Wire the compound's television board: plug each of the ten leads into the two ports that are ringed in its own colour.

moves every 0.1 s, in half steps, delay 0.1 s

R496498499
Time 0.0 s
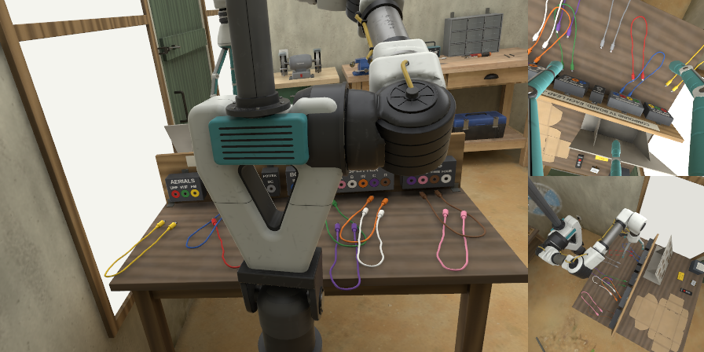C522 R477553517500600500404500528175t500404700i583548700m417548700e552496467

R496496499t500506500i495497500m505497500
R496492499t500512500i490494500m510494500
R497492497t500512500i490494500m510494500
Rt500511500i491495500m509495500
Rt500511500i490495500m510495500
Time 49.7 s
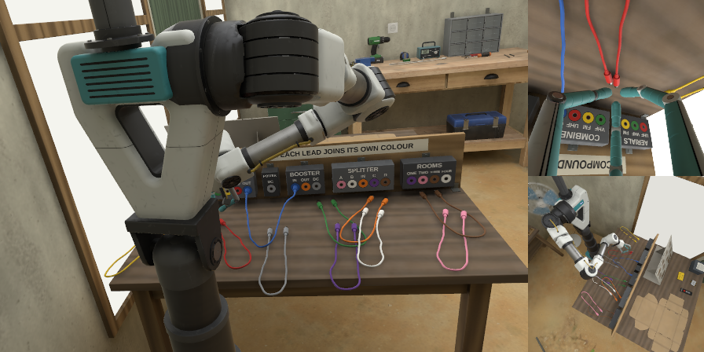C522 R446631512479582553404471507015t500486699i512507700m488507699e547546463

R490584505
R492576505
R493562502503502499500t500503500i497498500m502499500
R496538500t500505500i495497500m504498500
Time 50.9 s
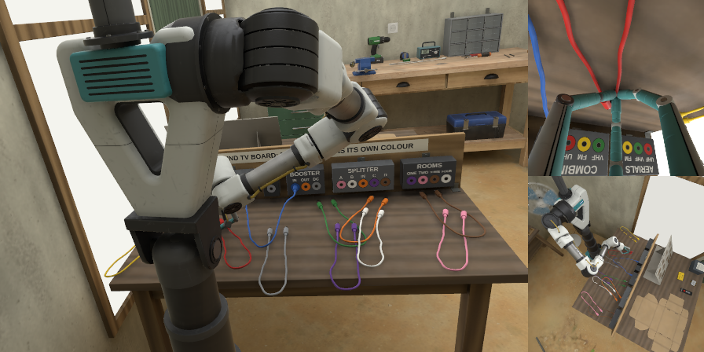C522 R445647512481582555404472509001t500494701i506506702m494504700e543557460

R497500433m507496499e512512485
R498500437t500507498i492494497m506496497
R497500450t500509497i489493496m508495496
R497500469t500503498i496497497m502498497
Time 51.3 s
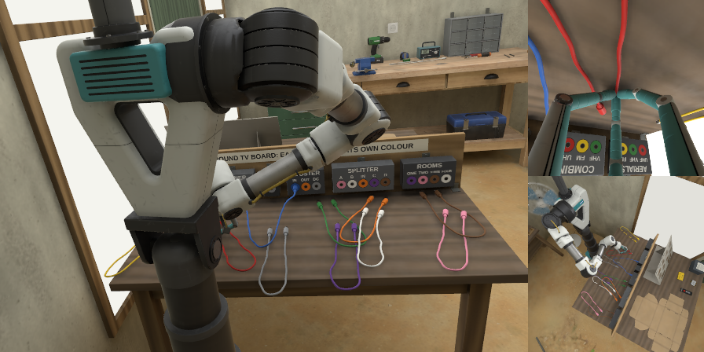C522 R445647504481582555405472509000t500493700i506504701m496503701e544558459

R497498484t500492499i506503498m493504498
R498496493t500485499i513507498m486508499
R499494497498500499500t500484500i514507500m486508500
R498492499496496499500t500486501i509505501
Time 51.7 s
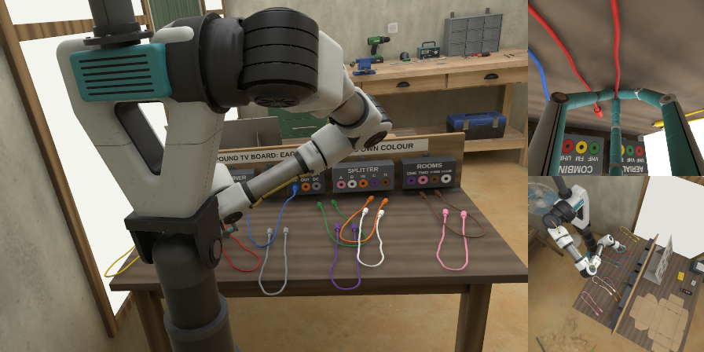C522 R445647500481582555404472509011t500488699i510507699m490506699e544559458

R499490504493490495500t500490501i505502501
R497484508490480492500t500492501
R497478514486472491500i501500500
R495476519483464487500t500503499i496497498m504498499
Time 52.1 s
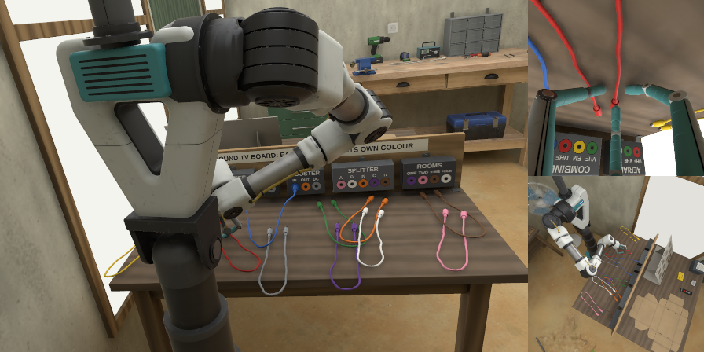C522 R445646500480584550403474504035t500473700i520511700m481511699e545554461

R494478523480460486500t500510498i490494497m509495497e490402550
R492484527480460484500t500504500i501500500m499500500e478396554
R493488531478460483500t500501500i500500501m501500500e467394554
R492492533478460483500t500498501i506504502m494503502
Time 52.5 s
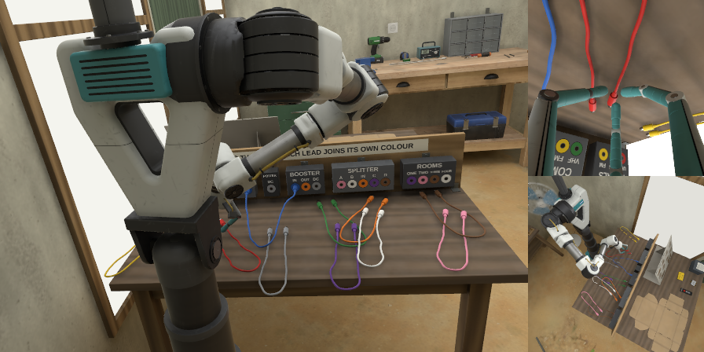C522 R444643503477590537403481486025t500479699i516509698m484509698e542539468

R491492535480460486500e459418540
R490492533481464489500e466444528
R490494526485470490500
R493494519488476491500
